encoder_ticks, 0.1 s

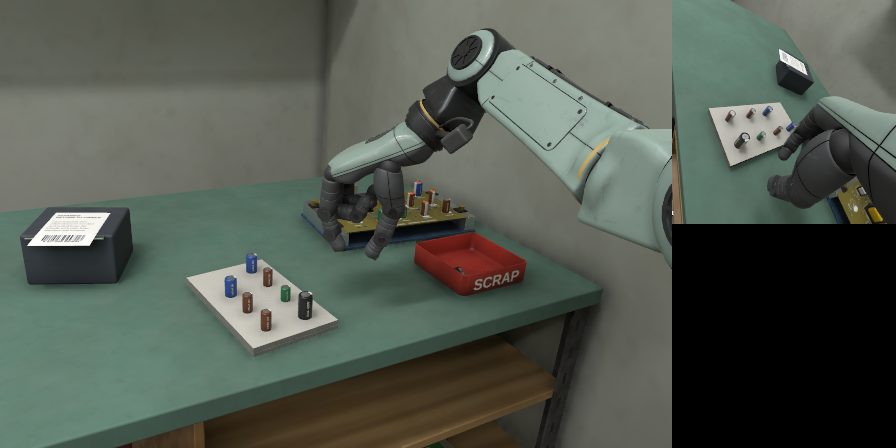R joints 6 -9 111 32 -79 -55, 465 79 879, 3 2 -100, 65 76 4, 13, tips 19 34 149, 21 78 150, 8 52 89, -13 48 80. Torso joints 761. Camera -141 365 1177, 85 -36 -38, -37 -93 5
2115,1946,3316,2408,1148,1421,13,19,34,149,21,78,150,8,52,89,-13,48,80,761

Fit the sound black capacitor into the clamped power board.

2038,1957,3304,2418,1137,1413,13,19,33,149,20,78,150,7,53,89,-13,48,79,761
